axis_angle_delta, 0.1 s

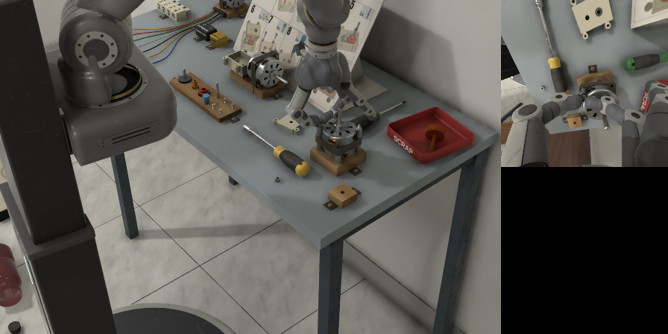R 507 -10 101, 0 0 -100, 100 -7 0, 3, tips 0 -16 158, 30 110 168, 0 10 160, -30 112 168. Camera -217 -1133 1046, 34 70 -62, 88 -47 -4

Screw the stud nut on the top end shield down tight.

position: 0.0 0.1 -0.1; rotation: 0.00 0.00 1.00 16.0; gripper: 0.8; thumb: 0.0 -0.3 0.0; index: 0.0 0.2 -0.1; middle: 0.0 0.3 0.0; ring: 0.0 0.0 -0.1
